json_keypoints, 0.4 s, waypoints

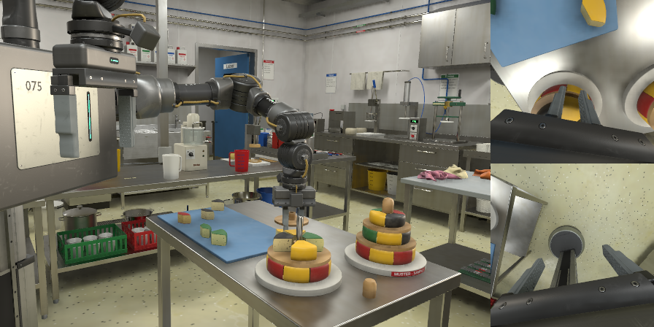R 347 -172 382, 0 0 -100, 0 -100 0, 110. L 513 419 93, 0 0 -100, 94 35 0, 26. Base. Camera 680 -618 439, -28 95 -15, 96 29 2
{"right": {"points": [347.4, -172.0, 502.1, 347.4, -106.7, 382.2, 347.4, -236.7, 381.9]}, "left": {"points": [512.8, 418.8, 213.0, 534.5, 426.6, 93.0, 491.8, 410.5, 92.9]}, "base": [0.0, 0.0, 0.000]}

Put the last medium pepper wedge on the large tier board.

{"right": {"points": [346.6, -171.6, 502.3, 346.7, -106.4, 382.5, 346.7, -236.4, 382.2]}, "left": {"points": [516.6, 407.1, 212.8, 538.3, 414.8, 92.8, 495.5, 398.7, 92.7]}}
